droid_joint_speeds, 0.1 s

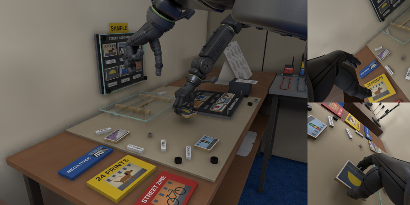R joints 105 23 -140 98 108 -8 -9, 506 -42 59, 1 0 -100, 40 92 1, 52, tips 13 8 104, 20 72 106, 5 72 105, -8 34 49, -18 33 44. L joints 127 78 -113 127 75 -73 55, 462 300 290, 0 -1 -100, -100 -6 1, 63, tips 12 -2 105, 20 -77 106, 5 -77 105, -8 -34 55, -18 -33 50. Torso joints 724. Base. Camera 144 754 394, 51 -80 -32, -84 -54 -2

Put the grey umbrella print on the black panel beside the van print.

[0.31, 0.34, -0.41, 0.43, -1.82, 0.18, 2.11, 0.55, 0.000, 0.000, 0.000, 0.000, 0.000, 0.000, 0.000, 0.000, 0.000, 0.000, 0.000, 0.000, 0.000, 0.000, 0.000, 0.00, -0.02, 0.00, 0.00, 0.00, -0.01, 0.02, 0.22, 0.000, 0.000, 0.000, 0.000, 0.000, 0.000, 0.000, 0.000, 0.000, 0.000, 0.000, 0.000, 0.000, 0.000, 0.000, -0.001, 0.000, 0.000, 0.00]
